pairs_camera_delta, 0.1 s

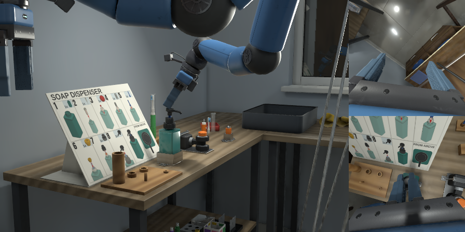R -20 -43 1427, -53 82 20, 12 -16 98, 12. L -258 -49 667, 0 99 16, 2 16 -99, 94. Base. Camera 386, 0 -99 -15

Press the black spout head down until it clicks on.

R: position x=-2 y=+1 z=+0 rotation rx=-0.6 ry=+0.1 rz=-0.7 | L: position x=-1 y=-1 z=+2 rotation rx=-0.1 ry=+0.0 rz=+0.0 | base forward=+0 left=+0 turn_left=+0.0
